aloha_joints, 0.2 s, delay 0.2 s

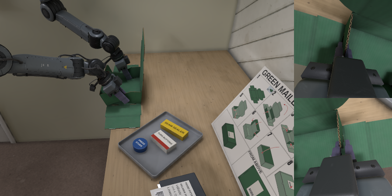R joints 7 19 -54 79 17 -46 43, 457 -110 855, 57 1 -82, 1 -100 -1, 16. L joints 5 6 -34 72 11 -57 32, 461 118 839, 34 5 -94, 13 -99 0, 7. Torso joints 661. Base. Camera 541 -924 1455, 1 80 -59, 100 -4 -3
[0.080, 0.108, -0.594, 1.261, 0.189, -0.995, 0.561, 0.07, 0.119, 0.330, -0.945, 1.378, 0.300, -0.805, 0.745, 0.17, 0.661, 0.000, 0.000, 0.000]

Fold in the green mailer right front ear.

[0.088, 0.097, -0.585, 1.214, 0.172, -0.956, 0.565, 0.00, 0.146, 0.309, -0.918, 1.332, 0.259, -0.795, 0.749, 0.00, 0.660, 0.000, 0.000, 0.000]
